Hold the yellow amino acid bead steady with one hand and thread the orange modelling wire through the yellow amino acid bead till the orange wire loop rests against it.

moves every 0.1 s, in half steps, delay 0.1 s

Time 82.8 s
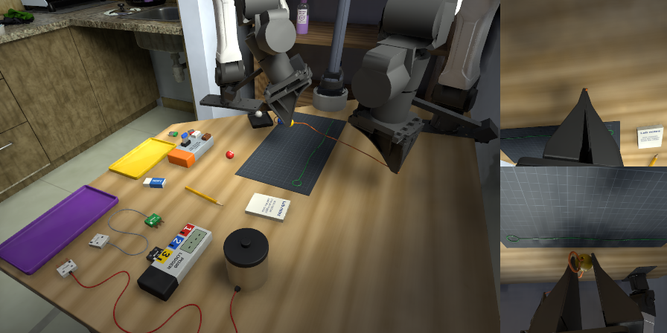C537 R519583403553584490518500598019 L561583358493600503427497432000

hold
hold
R498502508505500507500
R498502508505500515500
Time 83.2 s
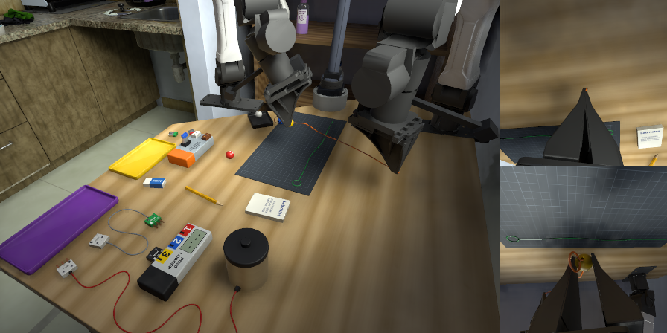C537 R519583403553584490518500598019 L561583358493600503427497432000

R498502508507500524500
R497502505507500528500
R497502505507500526500
R497502504504500521500
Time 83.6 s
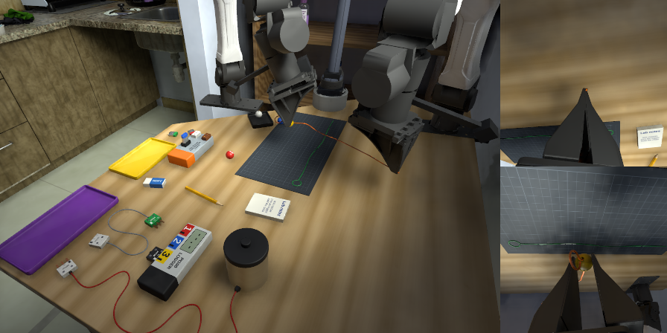C537 R518583404542591493518500598019 L561583358493600503427497432000

hold
R502500500501500504500
hold
hold
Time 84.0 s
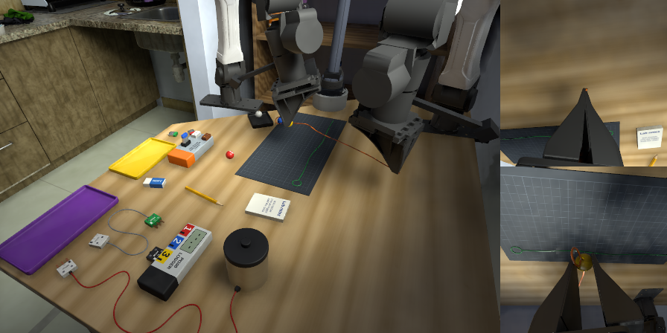C537 R518583404533594495518499598019 L561583358493600503427497432000

hold
hold
hold
hold
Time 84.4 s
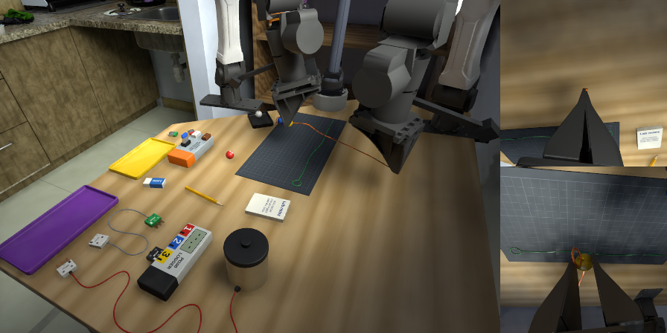C537 R518583405532595495518499598019 L561583358493600503427497432000

hold
hold
hold
hold
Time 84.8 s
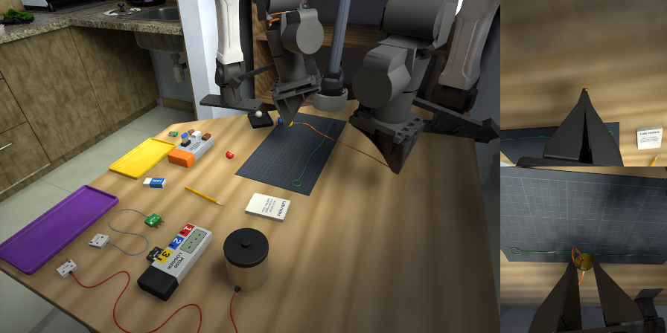C537 R518583405532595495518499598019 L561583358493600503427497432000

hold
hold
hold
hold
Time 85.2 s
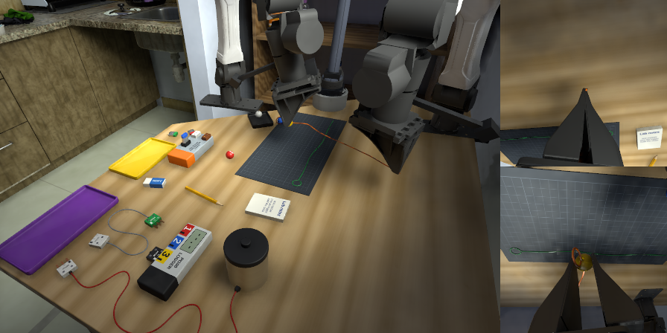C537 R518583405532595495518499598019 L561583358493600503427497432000

hold
hold
hold
hold
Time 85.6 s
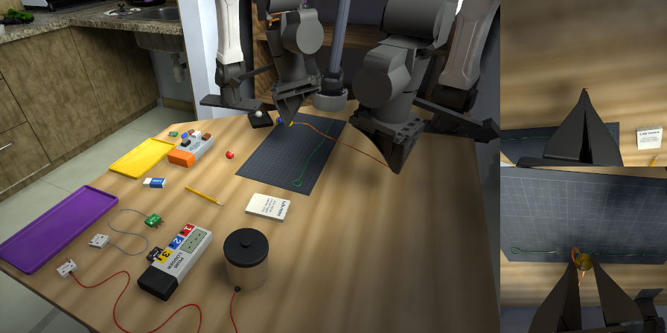C537 R518583405532595495518499598019 L561583358493600503427497432000

hold
hold
hold
hold
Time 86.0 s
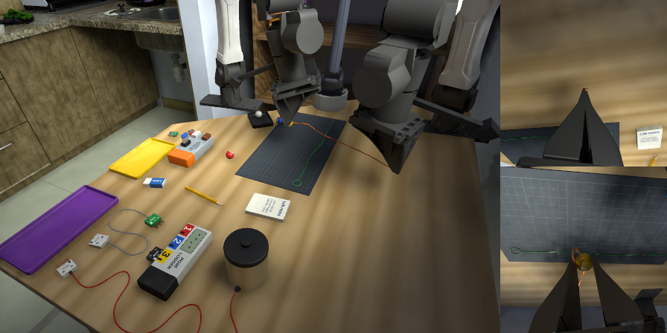C537 R518583405532595495518499598019 L561583358493600503427497432000

hold
hold
hold
hold
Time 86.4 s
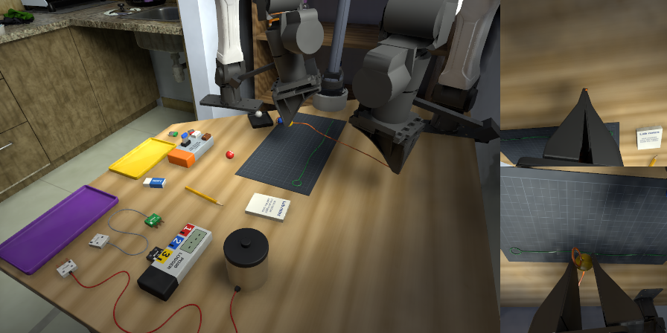C537 R518583405532595495518499598019 L561583358493600503427497432000

hold
hold
hold
hold
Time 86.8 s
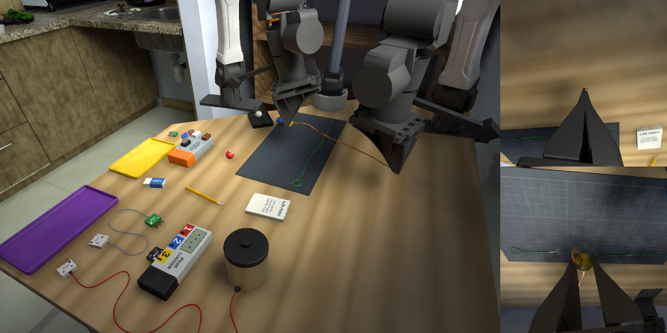C537 R518583405532595495518499598019 L561583358493600503427497432000

hold
hold
hold
hold
